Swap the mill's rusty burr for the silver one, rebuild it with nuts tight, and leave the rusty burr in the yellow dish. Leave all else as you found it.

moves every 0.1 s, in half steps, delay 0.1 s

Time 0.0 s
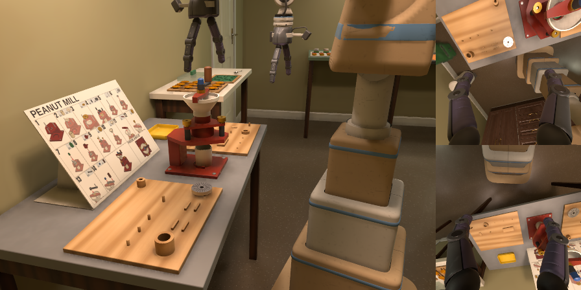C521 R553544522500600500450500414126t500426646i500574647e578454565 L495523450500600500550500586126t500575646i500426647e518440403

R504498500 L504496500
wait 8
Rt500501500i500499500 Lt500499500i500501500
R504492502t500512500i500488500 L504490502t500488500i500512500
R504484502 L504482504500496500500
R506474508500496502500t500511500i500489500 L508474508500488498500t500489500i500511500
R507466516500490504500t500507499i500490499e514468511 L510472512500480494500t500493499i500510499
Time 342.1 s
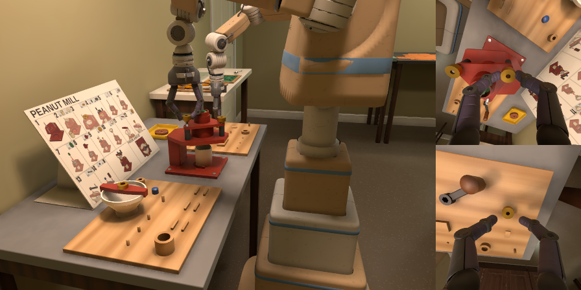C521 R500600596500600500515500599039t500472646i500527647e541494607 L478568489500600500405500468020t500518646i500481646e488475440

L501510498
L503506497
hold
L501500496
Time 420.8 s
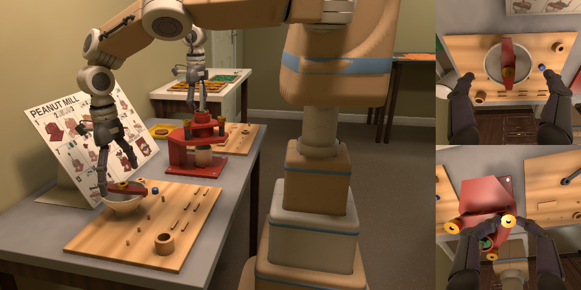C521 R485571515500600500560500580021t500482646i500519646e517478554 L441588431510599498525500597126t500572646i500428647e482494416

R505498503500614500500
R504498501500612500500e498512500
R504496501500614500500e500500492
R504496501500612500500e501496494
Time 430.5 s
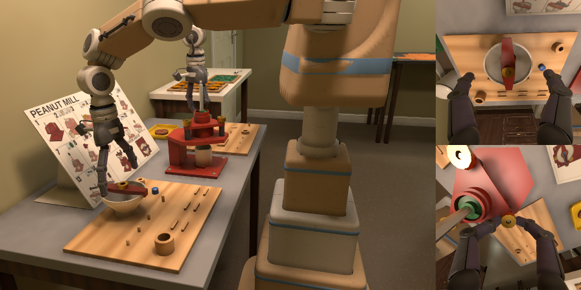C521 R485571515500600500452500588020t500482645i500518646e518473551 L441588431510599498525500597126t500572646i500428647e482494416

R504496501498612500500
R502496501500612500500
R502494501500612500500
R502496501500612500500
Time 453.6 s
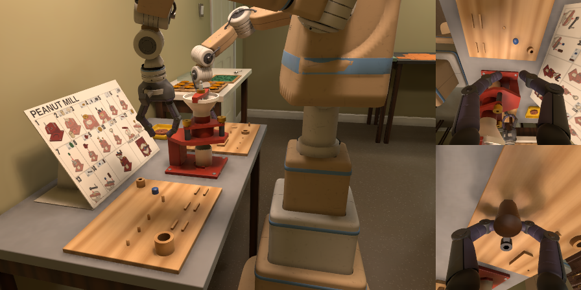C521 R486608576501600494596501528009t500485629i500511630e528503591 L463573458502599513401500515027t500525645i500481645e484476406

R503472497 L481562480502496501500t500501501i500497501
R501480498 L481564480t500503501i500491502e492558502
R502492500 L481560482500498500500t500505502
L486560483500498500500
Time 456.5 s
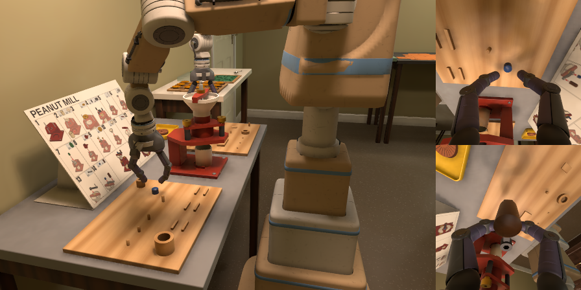C521 R487575559501600495598501522009t500485630i500510630e528483590 L456601452502599514401500512031t500524646i500476646e482496408

R505408429500506500500e488442460
R507412426502508500500e490430449
R506414424502508500500e489434439
R505416420500508498500e494436434
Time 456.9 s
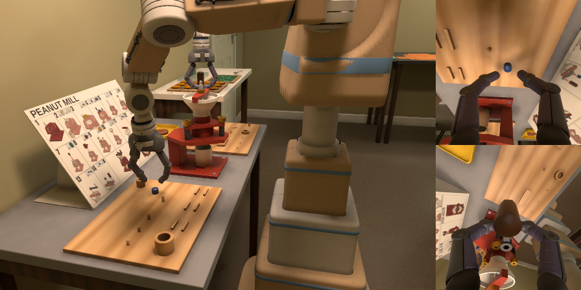C521 R488556543500600496599501516009t500485630i500510630e526469581 L456601452502599514401500512031t500524646i500476646e482496408

R505420420500508498500e497440431
R504424417502508500500e502442423
R506426414502508500500e503452419
R507436420500508500500e506462424
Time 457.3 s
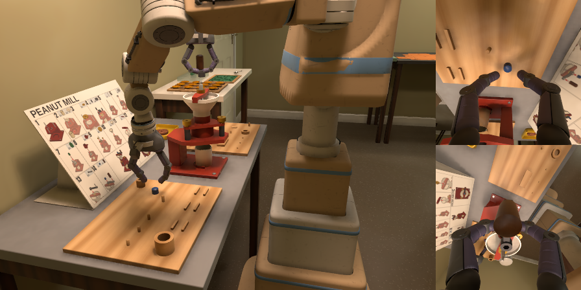C521 R488540525500600497599500510009t500485630i500510630e526456565 L456601452502599514401500512031t500524646i500476646e482496408

R505448429500508500500e509468428
R505478445e502484442
R504514466500504500500
R502530483
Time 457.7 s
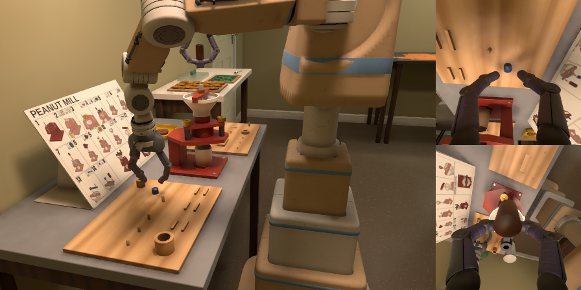C521 R489536512500600498600500506009t500485630i500510630e527453553 L456601452502599514401500512031t500524646i500476646e482496408

R503528497
R505516503
hold
hold
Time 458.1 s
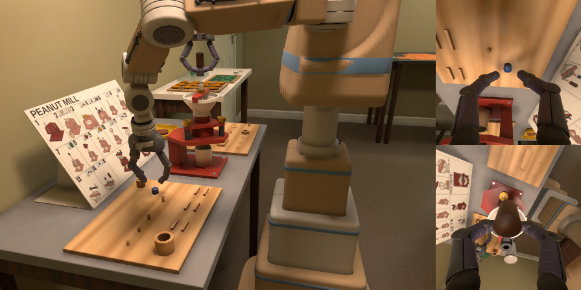C521 R489540512500600498600500505009t500485630i500510630e525455553 L456601452502599514401500512031t500524646i500476646e482496408

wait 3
R503498503
hold
R503498503
hold
hold
R504504501 L502504501
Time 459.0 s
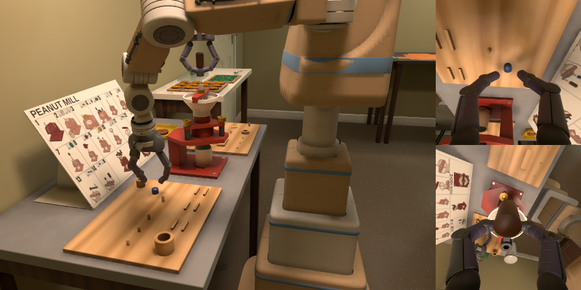C521 R489540512500600497600500506009t500485630i500510630e525455554 L456601452502599514401500512031t500524646i500476646e482496408

R504510501 L505514503
R502516501 L506526507
R502518501 L504532507e503536514
R504518501 L503528505e504536509
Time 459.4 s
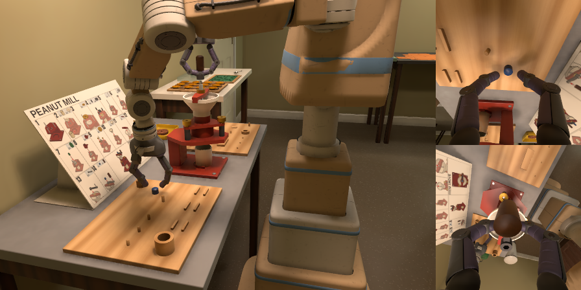C521 R489544512500600497600500505009t500485630i500510630e524457554 L456607453502599514401500512031t500524646i500476646e482501410

R504516501 L503518503
R504516501 L502506501
R502518501 L504500501
R502516501
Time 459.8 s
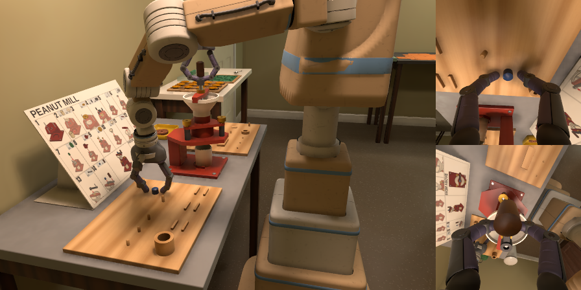C521 R489548512500600498600500506009t500485630i500510630e523460554 L456609453502599514401500512031t500524646i500476646e483504411

R502512501
hold
hold
hold
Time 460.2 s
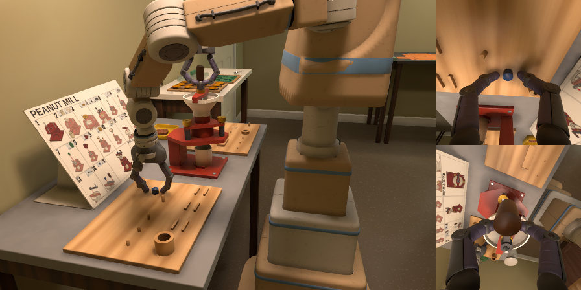C521 R489550512500600498600500506009t500485630i500510630e522461554 L457609453502599514401500512031t500524646i500476646e483504411

hold
hold
L503498503
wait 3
Rt500504498i500494497 Lt500495500i500504500
Rt500499500i500499500
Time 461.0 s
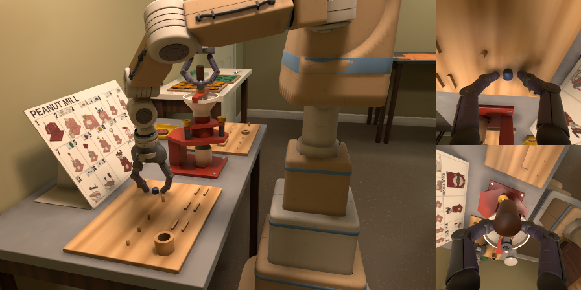C521 R489550512500600497600500506009t500485630i500510630e522461554 L457609454502599514401500512031t500524646i500476646e483504411

Rt500498500i500502500 Lt500495500i500504500
R504498501t500496500i500504500 Lt500495500i500504500
Rt500492500i500511500 Lt500495500i500504500
Rt500492500i500511500 Lt500495500i500504500
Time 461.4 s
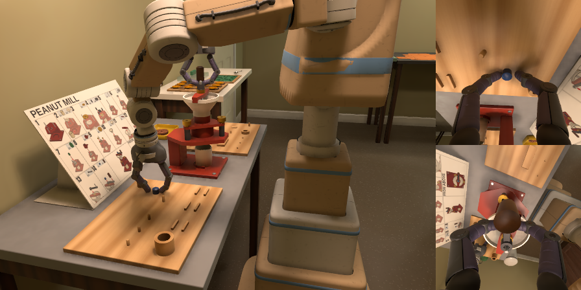C521 R489550512500600498600500505015t500482630i500513630e522461554 L456609454502599514401500512020t500518646i500481646e483504411

Rt500496500i500508500 Lt500495500i500504500
Ri500503500 Lt500499500i500501500
Rt500502500 Lt500495498i500507498
Rt500501500 Lt500492496i500513495
